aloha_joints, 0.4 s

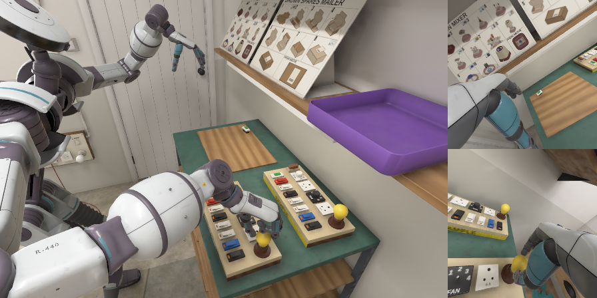R joints 110 82 -99 119 40 -67 80, 661 -498 126, 10 -6 -99, 86 -49 12, 25, tips 22 27 153, 23 89 155, 8 56 87. L joints 87 62 -28 123 70 -105 44, 610 330 412, 0 0 -100, -100 0 0, 119, tips 22 14 152, 30 -130 154, 6 -130 154. Torso joints 481. Base. Camera 431 -898 727, 23 80 -55, 96 -29 -2
[1.517, 1.074, -0.482, 2.150, 1.221, -1.838, 0.765, 1.00, 0.022, 0.014, 0.152, 0.030, -0.130, 0.154, 0.006, -0.130, 0.154, 1.912, 1.432, -1.722, 2.071, 0.696, -1.162, 1.398, 0.21, 0.022, 0.027, 0.153, 0.023, 0.089, 0.155, 0.008, 0.056, 0.087, 0.481, 0.000, 0.000, 0.000]

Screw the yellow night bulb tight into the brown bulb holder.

[1.517, 1.075, -0.482, 2.151, 1.221, -1.838, 0.765, 1.00, 0.022, 0.014, 0.152, 0.030, -0.130, 0.154, 0.006, -0.130, 0.154, 1.912, 1.432, -1.722, 2.072, 0.695, -1.162, 1.399, 0.12, -0.003, 0.036, 0.153, 0.047, 0.080, 0.155, 0.008, 0.056, 0.086, 0.481, 0.000, 0.000, 0.000]
